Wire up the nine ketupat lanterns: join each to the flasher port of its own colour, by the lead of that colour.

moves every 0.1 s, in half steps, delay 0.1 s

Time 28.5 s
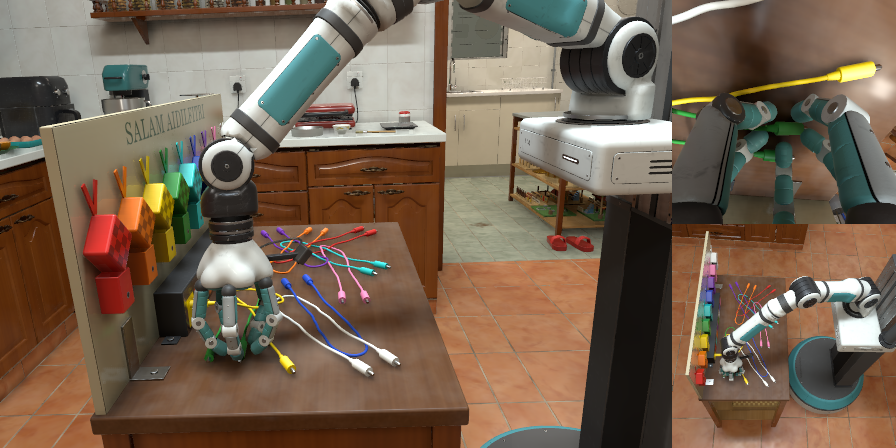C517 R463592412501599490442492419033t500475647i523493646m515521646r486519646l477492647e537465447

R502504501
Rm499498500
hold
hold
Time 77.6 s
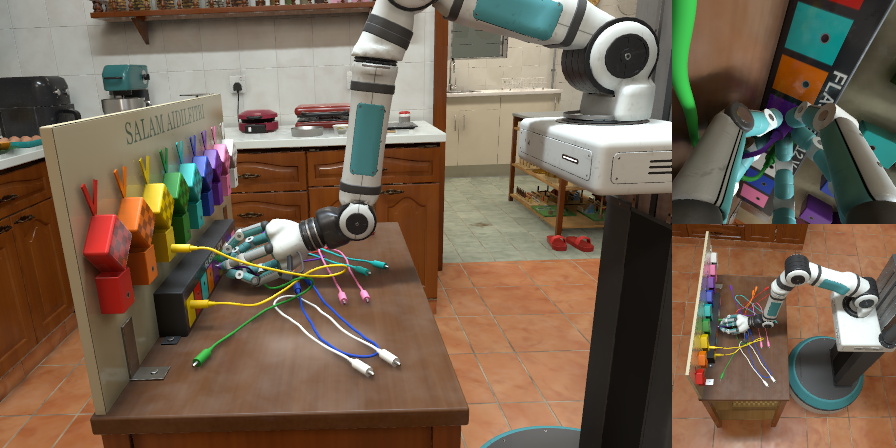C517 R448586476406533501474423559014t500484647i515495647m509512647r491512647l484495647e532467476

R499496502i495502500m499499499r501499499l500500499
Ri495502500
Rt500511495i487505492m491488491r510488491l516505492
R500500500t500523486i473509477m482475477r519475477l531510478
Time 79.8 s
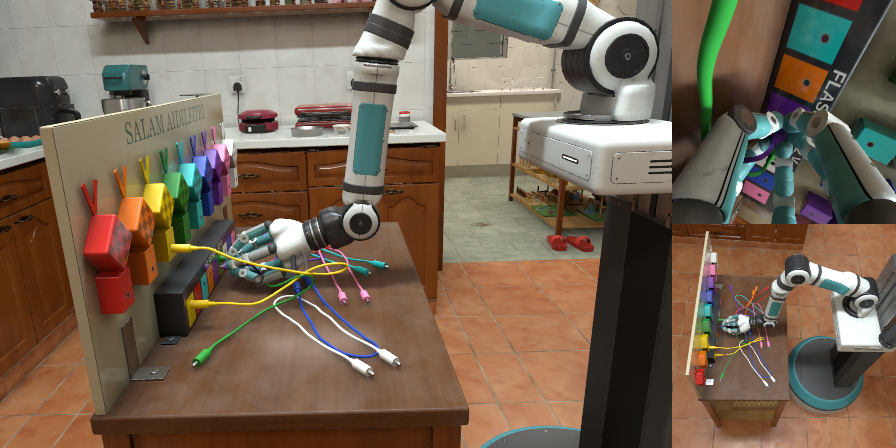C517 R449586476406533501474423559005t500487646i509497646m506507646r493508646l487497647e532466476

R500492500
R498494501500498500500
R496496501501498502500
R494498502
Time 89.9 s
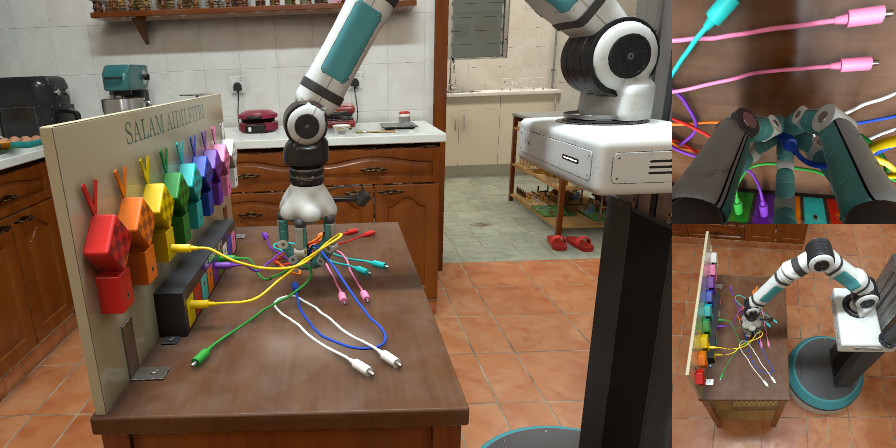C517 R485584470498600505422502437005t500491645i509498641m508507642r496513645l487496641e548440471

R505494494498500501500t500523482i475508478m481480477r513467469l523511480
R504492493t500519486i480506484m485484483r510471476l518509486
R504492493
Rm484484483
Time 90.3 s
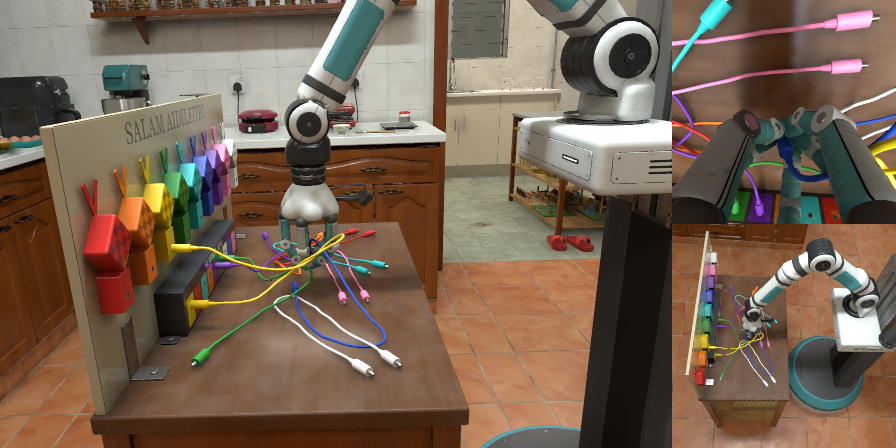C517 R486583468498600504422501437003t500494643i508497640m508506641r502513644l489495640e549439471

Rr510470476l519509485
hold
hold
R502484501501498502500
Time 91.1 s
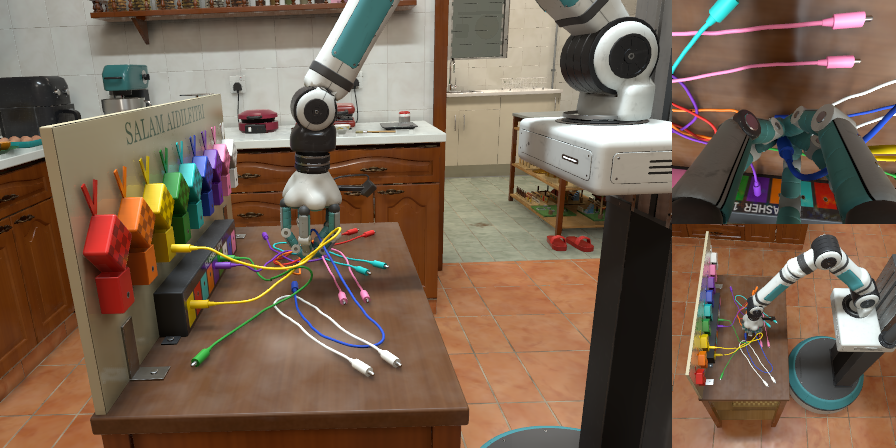C517 R486576467490599504427496432004t500494644i509496641m508506641r502513644l489494640e555433471

R488444543510444553500
R476458566517444555500t500523482i476509479m482481478r513467470l523510481
R463472584524448558500
R456490597530454556500t500521484i477508481m483482480r511468473l521509483
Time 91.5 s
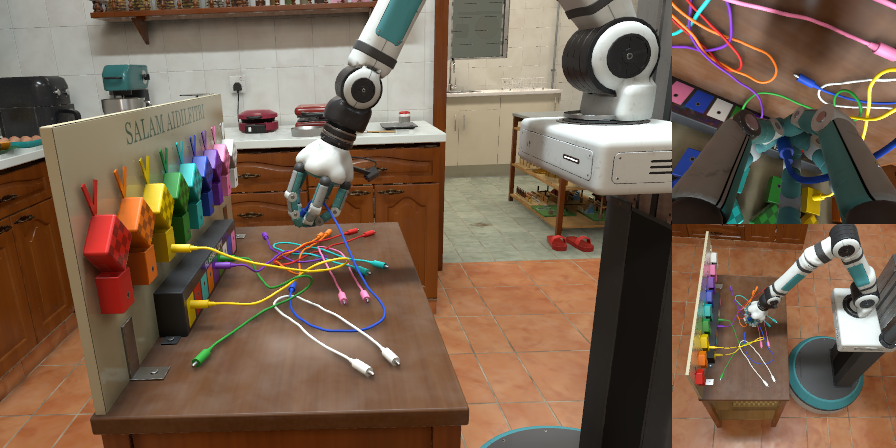C517 R482564476453589500464481409003t500494644i509496641m508506641r502513644l489495640e567424476

R453504606536460556500t500524481i474509477m481479476r513466468l524510479
R454526604537464553500t500526478i471510473m479477472r515463463l528511475
R460546594537470547500t500527476i470511470m478475469r516462460l529512472
R465568571533476540500t500527476l529512473
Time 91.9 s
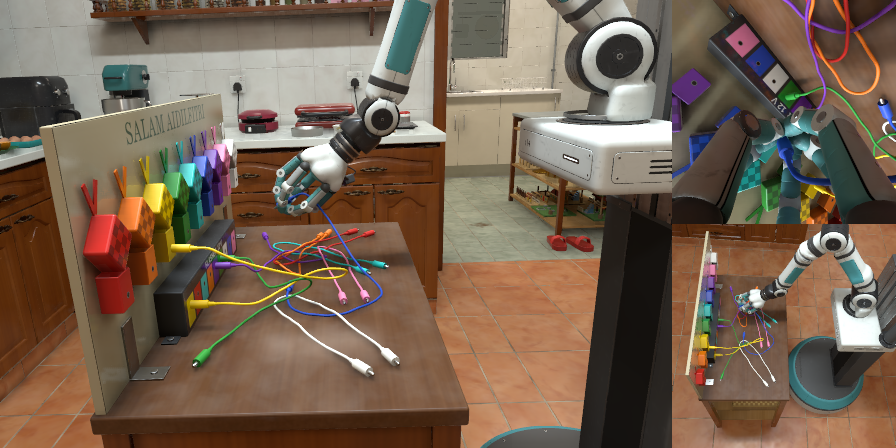C517 R471564497422563499501498400003t500494643i509496641m508506641r502513644l489495640e559431489

R468582547527478534500
R454580527521482529500
R435568513516486526500i470511471
R435548505513490521500t500524480i473510475m480478474r514465466l526511477
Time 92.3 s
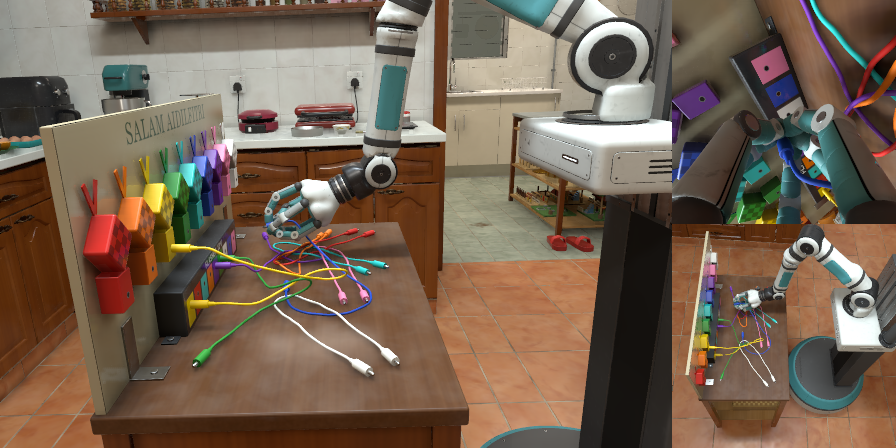C517 R462579508409542495515521403003t500494643i509496640m508505641r502513644l490495640e542454503

R446528502507494515500t500527477i470511471m478476470r516462461l529512473
R462514499502498508500
R479506498501500504500t500526478i471510473m479477472r515463463l527511475
R489502499t500521484i477508481m483481480r512468472l522509483
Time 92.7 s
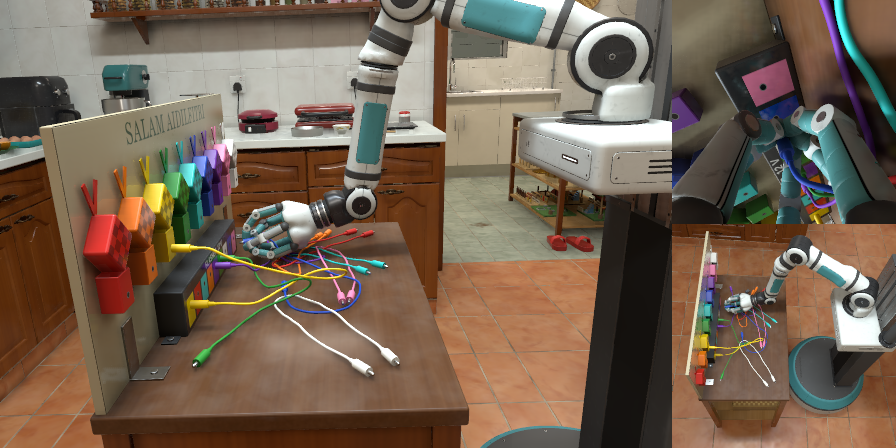C517 R449586509405531492517529406003t500495643i509496640m508505641r502513644l490495640e536469504

R498500501501500502500t500519486i479508484m484484483r510470476l519508486
hold
hold
Rm484483482l520509485
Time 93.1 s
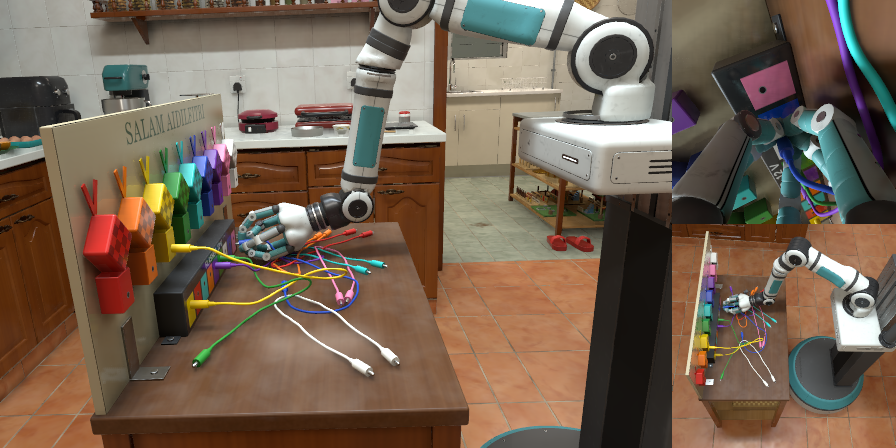C517 R448587509405530493517530406003t500494644i509496641m508506641r502513644l489495641e535470504

hold
R500498500500502500500
R498496499499506498500
R497494497499510498500
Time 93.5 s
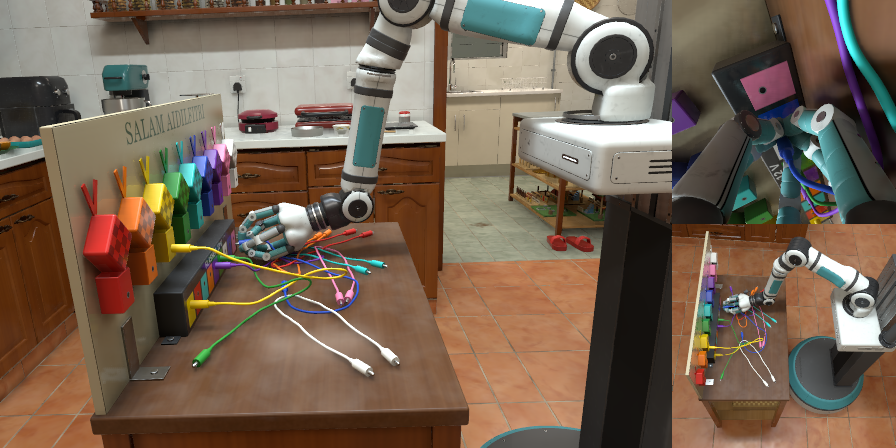C517 R448587509405530493516530406003t500494644i509496641m508506641r502513644l489495641e535470504

R497496497499508498500
R495498497499506498500
R492498500
R492498500
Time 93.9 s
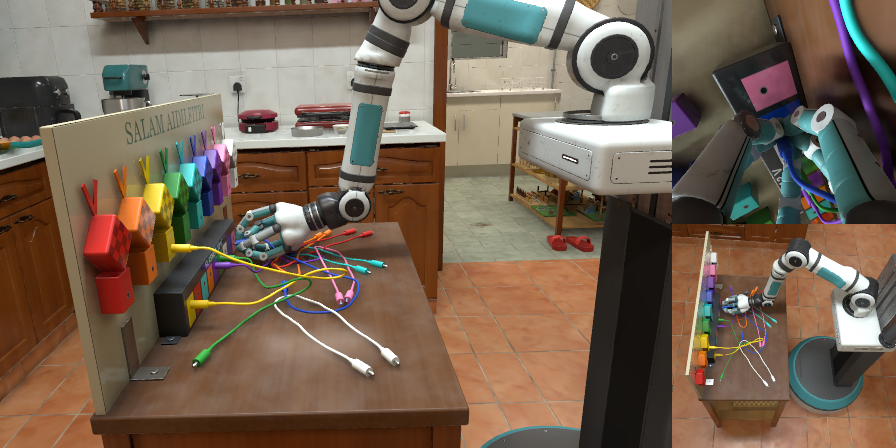C517 R447586508405532498511529405003t500494644i509496641m508506641r502513644l489495641e534469501

R492500500
R492500500
R492500500
R492498500t500523482i475509479m482480478r513466470l523510481
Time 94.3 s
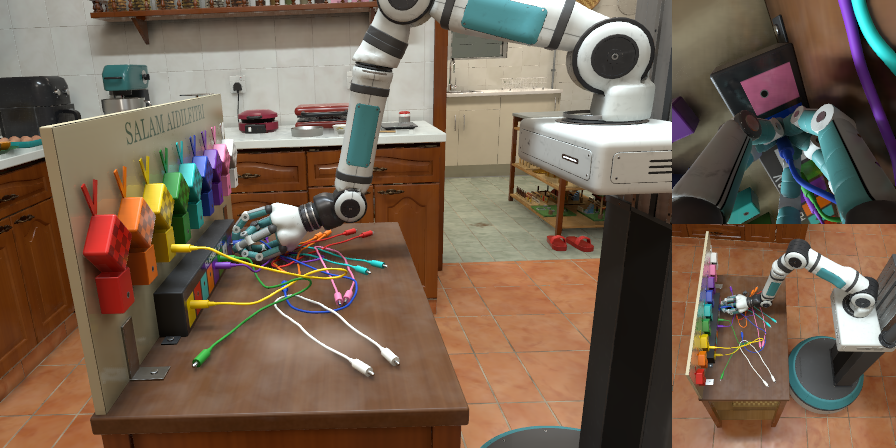C517 R445587509405532499511529405003t500494644i509496641m508506641r502513644l489495641e534470500

Rt500526478i472510474m480478473r514464465l526511476
Rt500528476i469511470m478475469r516462460l529512473
Rl529512473
Rt500527476
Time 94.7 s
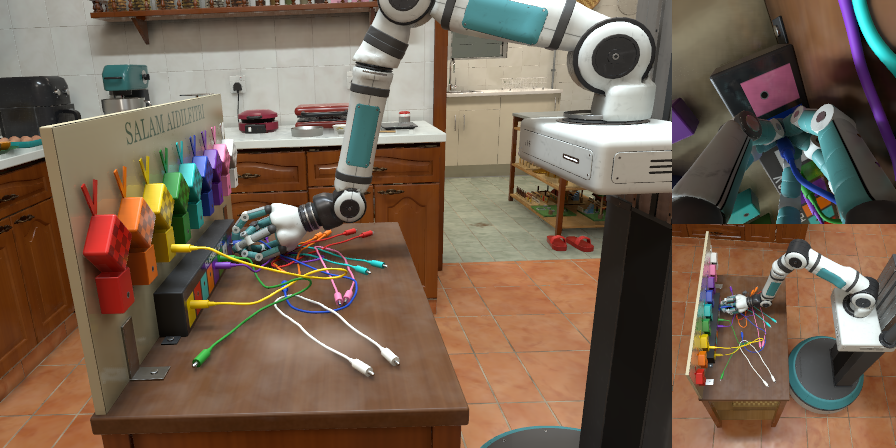C517 R445587509405532499511529405003t500495644i509496641m508505641r502513644l490495640e534470501

R491498499l529511473
R485498498
R483496499
R482496497
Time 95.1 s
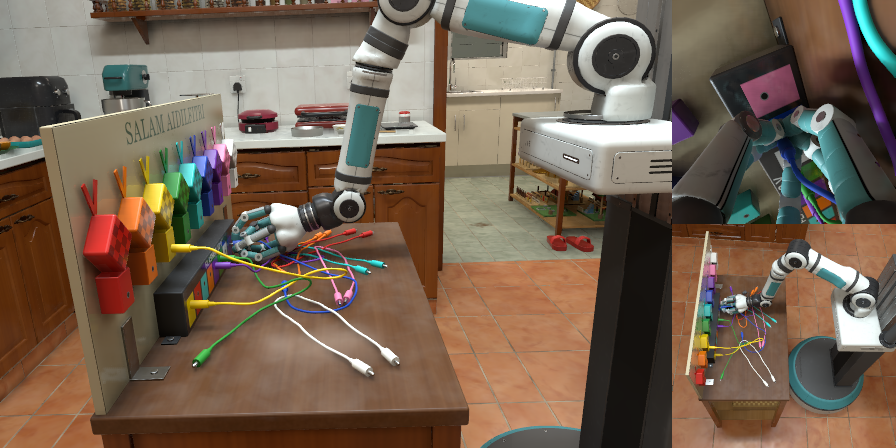C517 R444587509405532499511529405002t500495643i509496641m508505641r503513644l490495640e534470501

hold
hold
R493498498t500526477m478476470r517464461l529511474
R500498500t500519484i476509480m482481479r514470471l523509482
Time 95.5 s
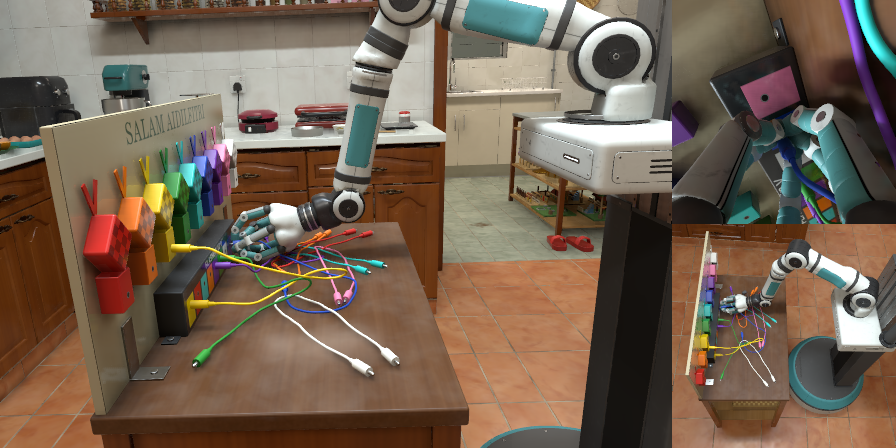C517 R444587509405532499511529405002t500495643i509496641m509505641r503513643l490496640e534470501

R500498500t500501496i493503496m493496495r502487490l507503497
R500498500t500485503i509498505m503510505r491504502l492499506
R507496496t500484504i512498506m505513506r489508503l489498507
R517494493500502500500t500488503m506514506
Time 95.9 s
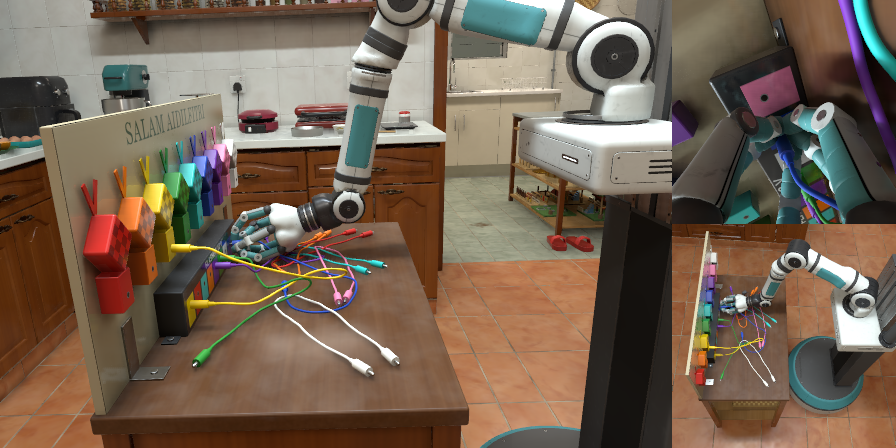C517 R444587509405532499511529405008t500490644i510494642m509506642r501515644l489493642e534470501

R520494492r493503501l493500503
R520496492m501503501r493499501l497500501
R513498496l499500500
Rr497498500
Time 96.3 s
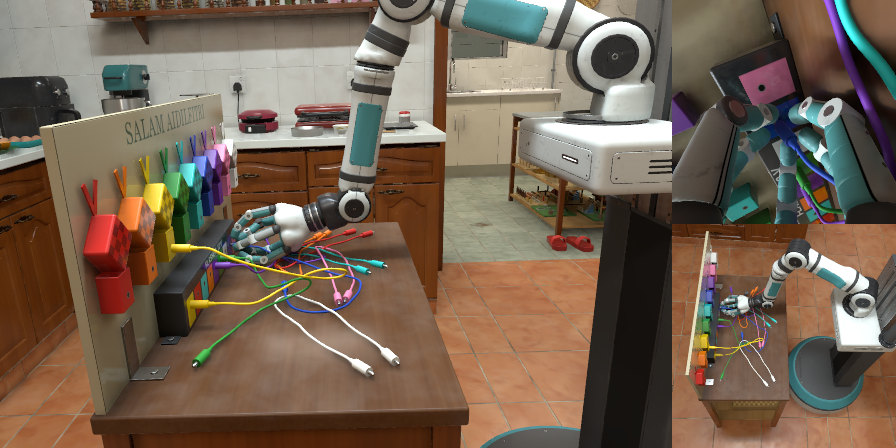C517 R448587507405532500510529405029t500478647i521493647m514519647r490520646l479493647e534468500

R502498501l501500500
hold
Rt500502500i498501500m498498500r501498500l503501500
R502496499t500506500i495502500m497495500r503496500l506502500
Rm497495500
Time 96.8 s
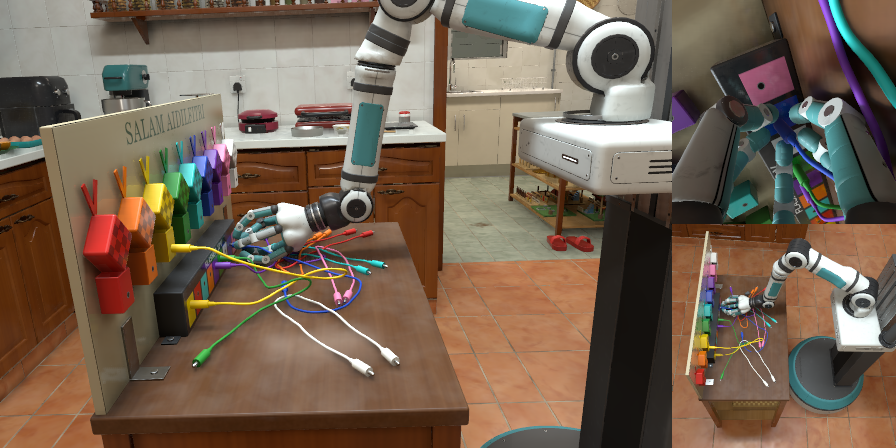C517 R448587507405532500510529405028t500478647i521493647m513518647r488518647l479493647e534468500

R500496500t500506500i494502500m496495500r503496500l506502500
Rt500506499i494502499m496495499r503495499l506502499
R500498500500502500500t500506500i494502500m496495499r503496500l506502499
R500498500t500505500i494502500m496495499r503496500l506502499
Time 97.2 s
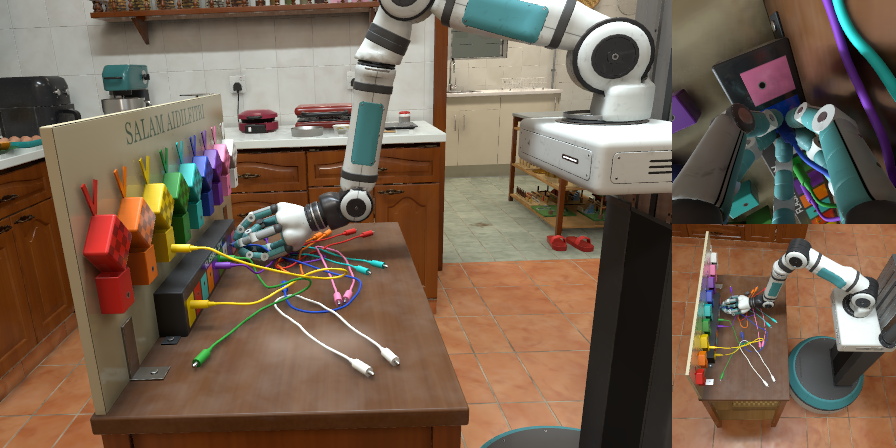C517 R448586507405532500510529405014t500486647i515496647m509513647r491513647l486495647e534468500

Rt500501500i499500499m499498499r500499500l502501499
R498498501t500515491i479506486m487482486r512483487l521507486
Rt500527480i464511469m477468469r522470470l537512469
Rt500535471i456514454m473462454r527463455l545514453
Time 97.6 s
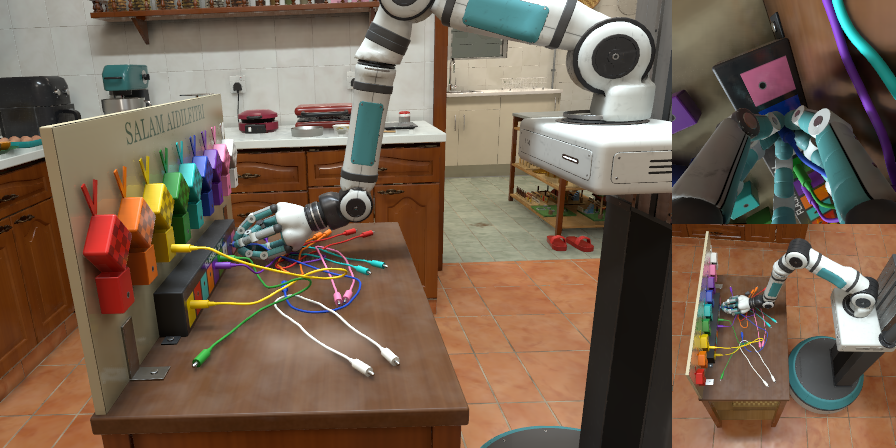C517 R448586507405532501509529405009t500489647i512496647m508511647r492511647l488496647e534468499

Rr526464456
Rt500533472i458514455
Rl543514455
hold
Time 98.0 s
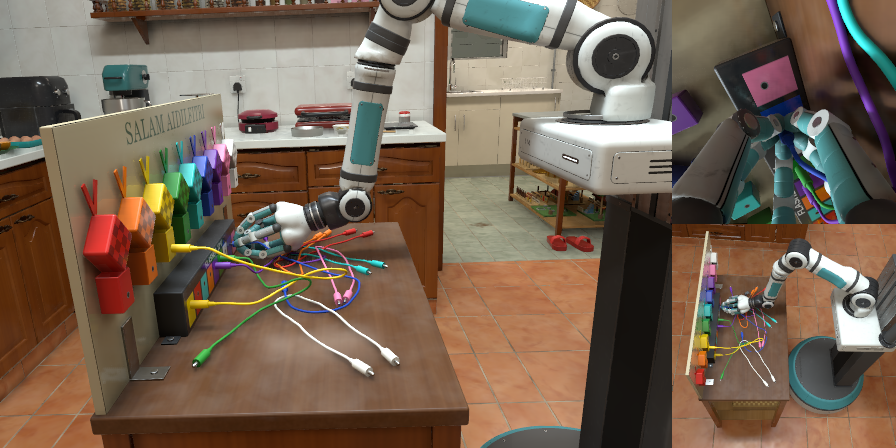C517 R447586507405532501509529405006t500490646i510497646m507510646r493509646l490497646e534468499

hold
R498500501
R494500500
R489500499
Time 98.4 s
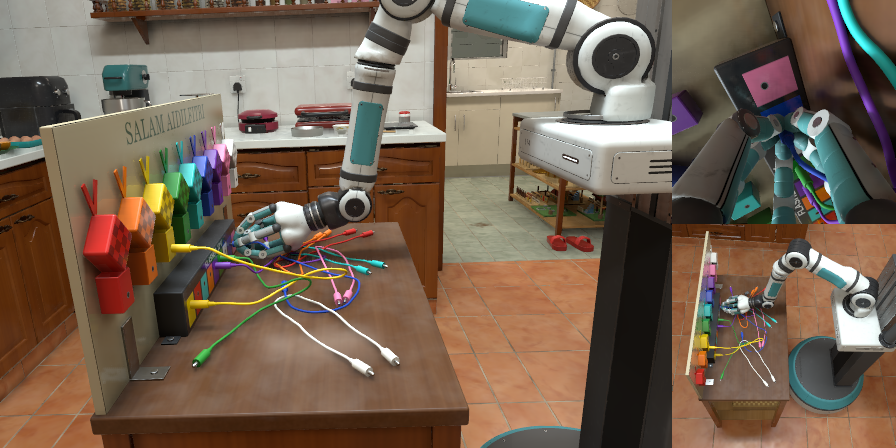C517 R447586507405532501509529405006t500490646i510497646m507510646r493510646l490497646e534468499

R485500500
R484500501
R481500500
R477500501
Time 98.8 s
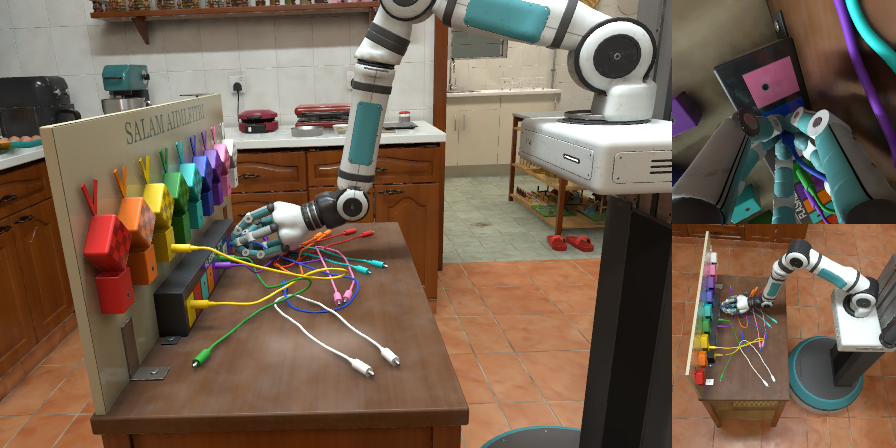C517 R446586507405532501509529405006t500490646i510497646m507510646r493510646l490497646e534468499

R477500501
R477500501
hold
hold
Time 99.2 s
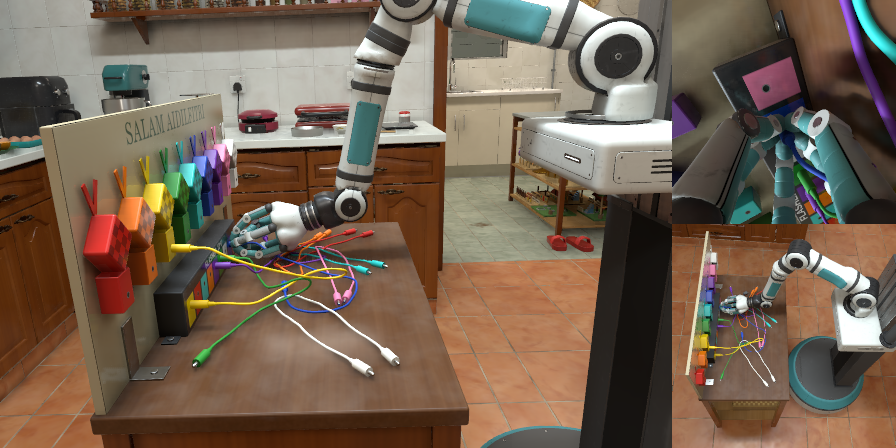C517 R445586508405532501509529405006t500491646i510497646m507510646r494510646l490497646e534469499

R489500499t500531474i459513458m474464457r524465459l542513457
R500498500t500519485i471509475m482475475r517476476l529509475
R504496501t500498497i496501494m497496494r502496495l504501494
R508496500t500486501i512496500m507509500r493509501l488496500
Rt500485502i514496501m508511501r491511502l486496501
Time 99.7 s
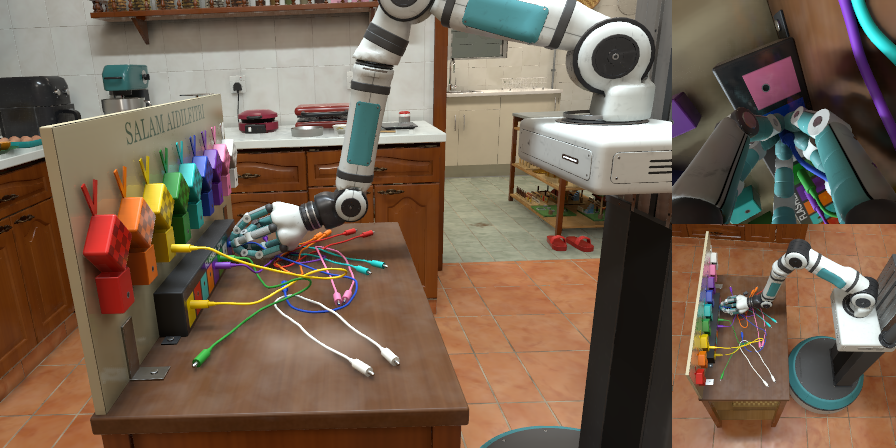C517 R445586507405532500509529405007t500489645i511496646m507510646r493510645l489496646e534468499

R509494502t500486502i514496502m508512502r491512502l486496502
Rt500495500i507498501m504506501r496506501l493498501
Rt500500499i501499500m501501500r499501500l499499500
Rt500502500l501500500
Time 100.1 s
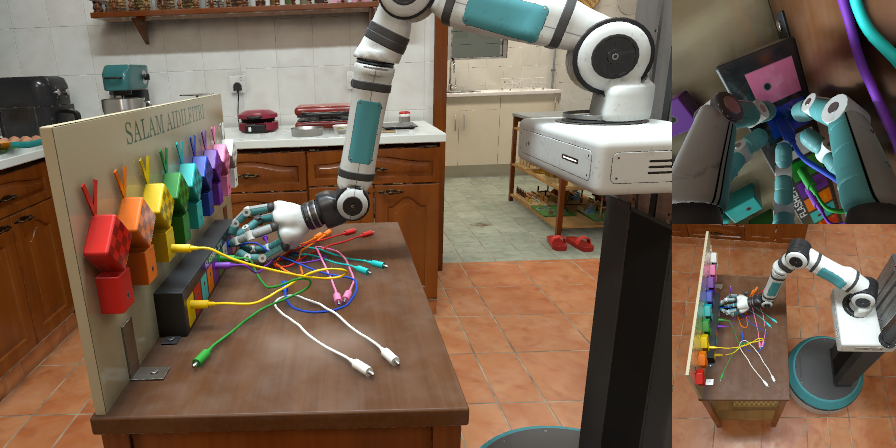C517 R446585508405532501509529405036t500474647i525492646m515521647r485521647l475492646e534468499

Ri498500500r501499500
R502500499m499499500
hold
R502498499
hold
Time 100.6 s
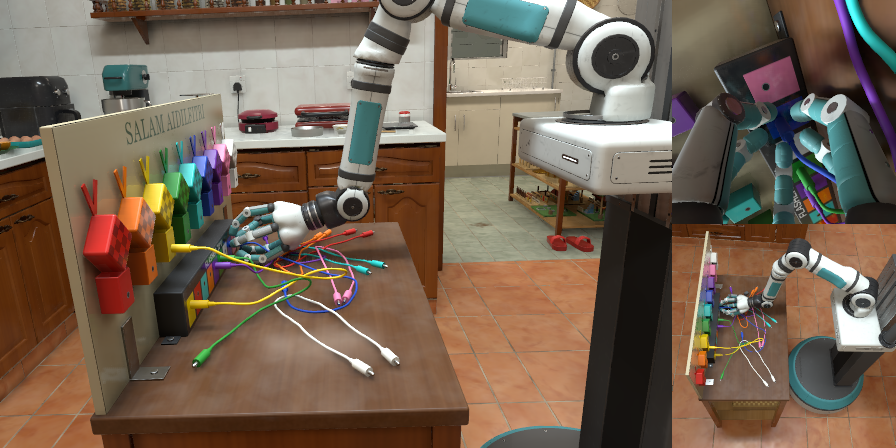C517 R446586508405532501509529405033t500475647i523492646m514520646r486520647l476492646e534468499

R502498499
hold
R504498501
R508494500499500498500
R517490501499500496500
R527488500499500496500
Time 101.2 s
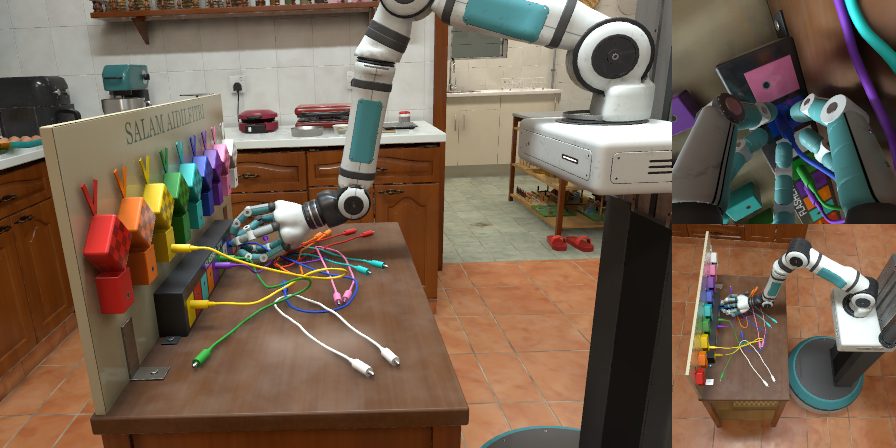C517 R447585507406533500510529405032t500476647i523492646m514519646r486520647l476492646e535467499

R544480499496504493500
R564468497492506486500
R571464487480512475500
R560464471466520462500
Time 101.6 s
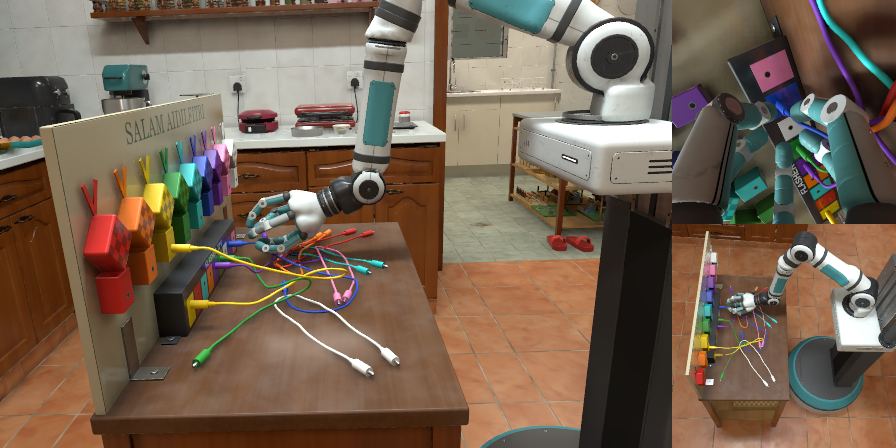C517 R458580507409541502508523403032t500476647i523492646m514519646r486520647l476492646e539458499

R540470454455528455500
R520478448452534454500
R506484446457538455500
R502486445461540455500
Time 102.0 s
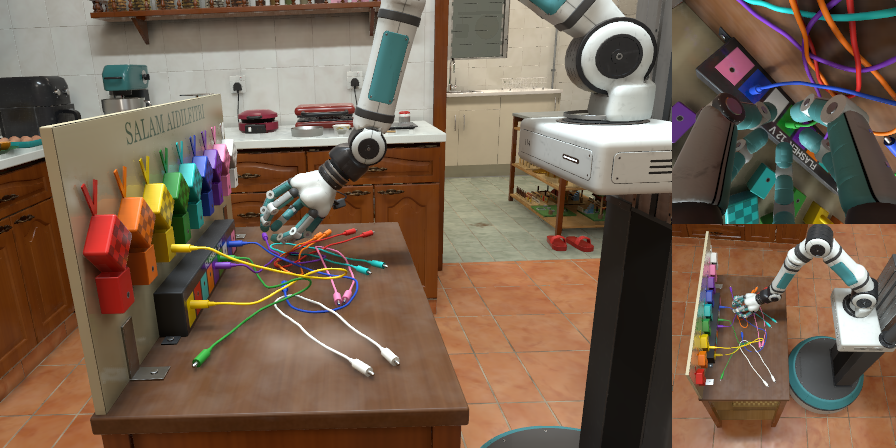C517 R466576497427568502489491401032t500476647i523492646m514519646r486520647l476492646e549440490

R502486445466542456500
R502488445470548457500
R501488443475552458500
R503490443481550460500
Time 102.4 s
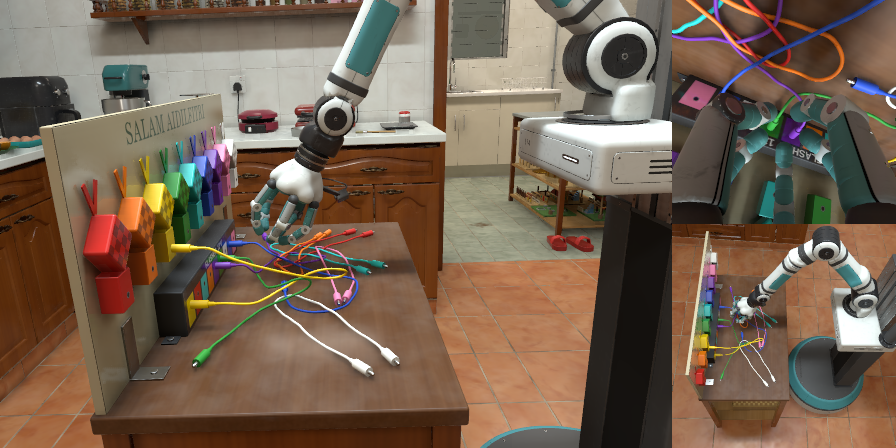C517 R467574485453588503451477416032t500476647i523492646m514519646r486520647l476492646e554434481

R505492446486546462500
R502498445491550463500
R502504439494556460500
R502518453498544465500
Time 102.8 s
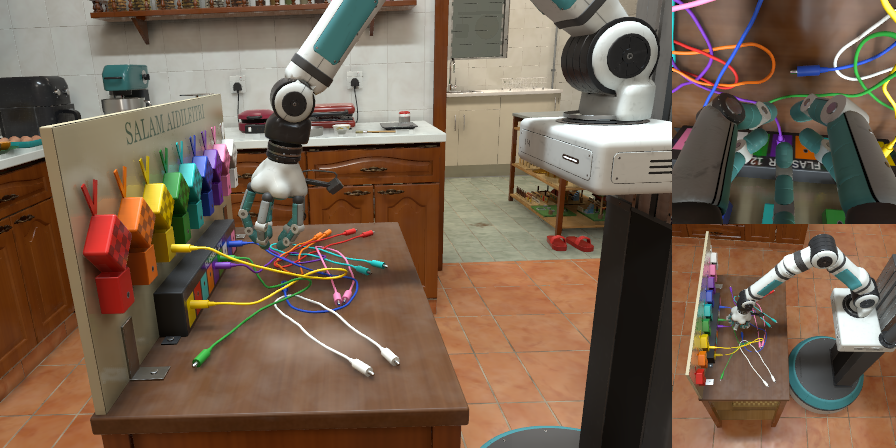C517 R468573473482598507419489443032t500476647i523492646m514519646r486520647l476492646e551437474

R504534478499524477500
R503534497499510490500
R502520501499504496500
R502508501
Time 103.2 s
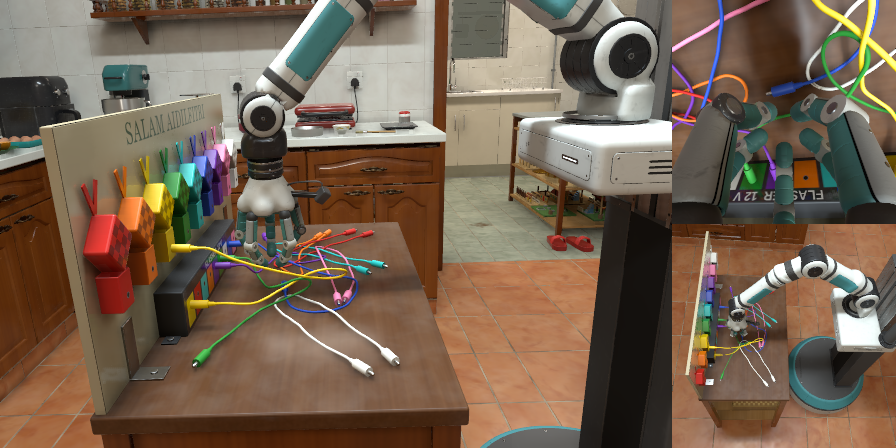C517 R468580468498600508409502458032t500476647i523492646m514519646r486520647l476492646e543446470

hold
hold
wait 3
R501498504
hold
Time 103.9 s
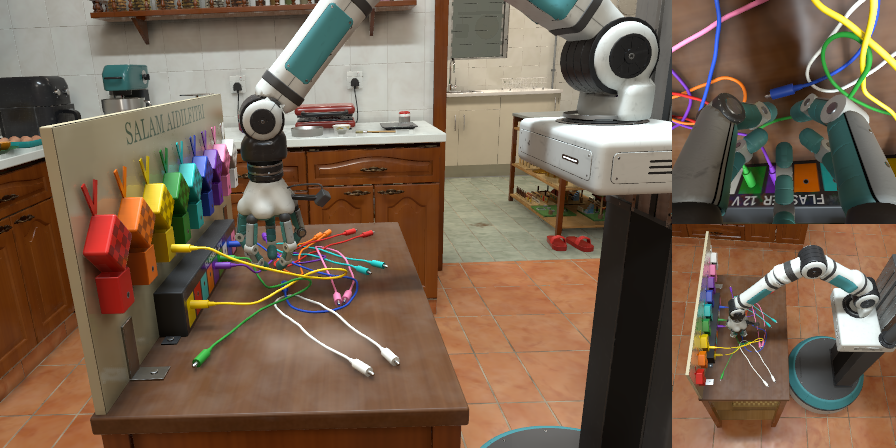C517 R468581468499600508409502458032t500476647i523492646m514519646r486520647l476492646e543447470

hold
hold
R509506501504500501500
R516516499506500500500
R522528497509500501500
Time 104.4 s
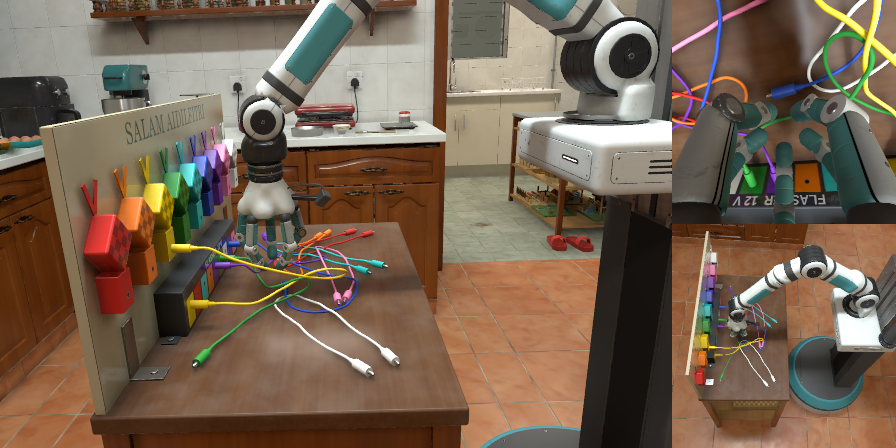C517 R469581468499600509409503458032t500476647i523492646m514519646r486520647l476492646e543447469

R520532498509500501500
R516530497506500500500
R510526499
R507522502
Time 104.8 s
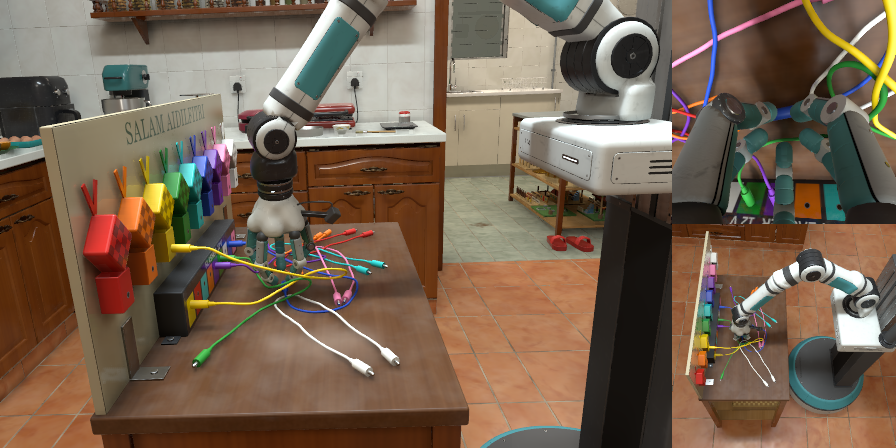C517 R473588467498599515409505458032t500476647i523492646m514519646r486520647l476492646e541450467

R503516503498500501500
R501510504492500500500
R501506504487500498500
R502504506487500498500
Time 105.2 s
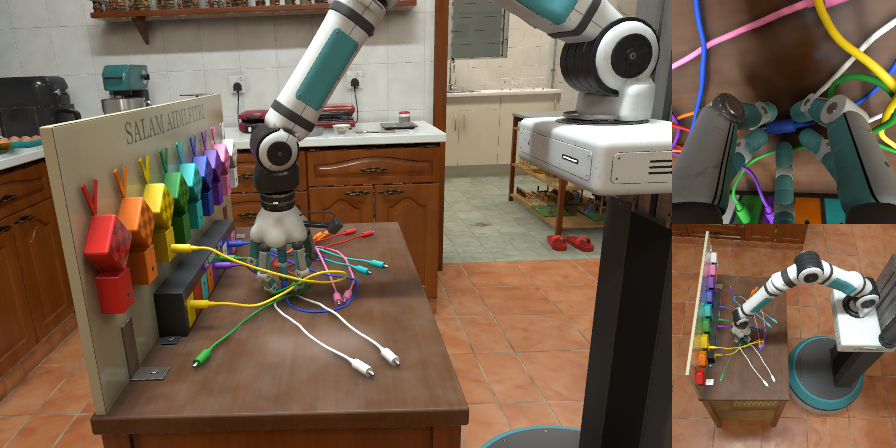C517 R473592467498599513409504458032t500476647i523492646m514519646r486520647l476492646e540452467

R502506506487500500500
Rl501501500
hold
Rl502501500
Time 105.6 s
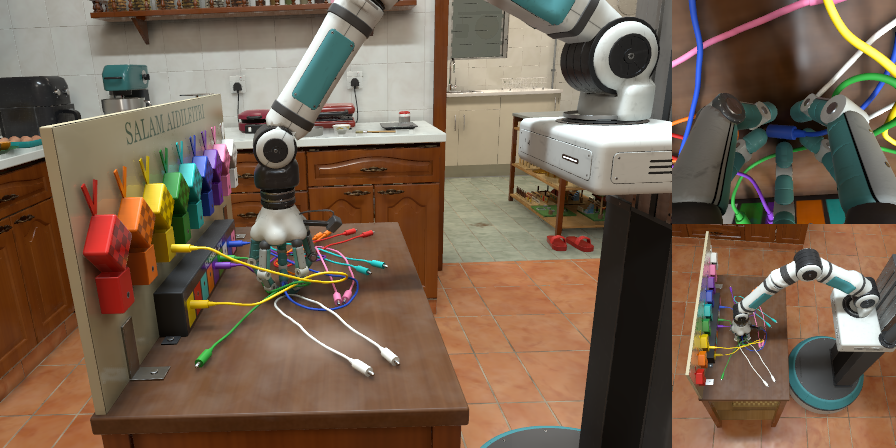C517 R473593468499600505409501458032t500476647i523492646m514519646r486520647l476492646e539452470

R502500501
Rt500502500i499501500m499499500r501499500
Rt500505500i496502500m498496500r503496500l505502500
R502500499t500505500
